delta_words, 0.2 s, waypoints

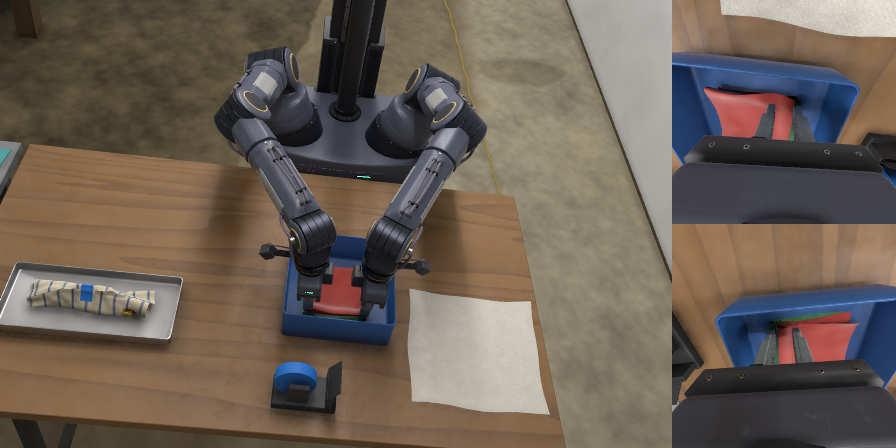R 90 1194 903, 5 100 7, 3 -8 100, 24. L 210 1194 900, -5 100 8, -4 7 -100, 24. Base. Camera 1248, 9 73 68, 99 -12 0

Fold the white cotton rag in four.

R left 1 up 3 near 9 tipnear 1 close 1 L up 3 near 9 tipnear 2 B500500500
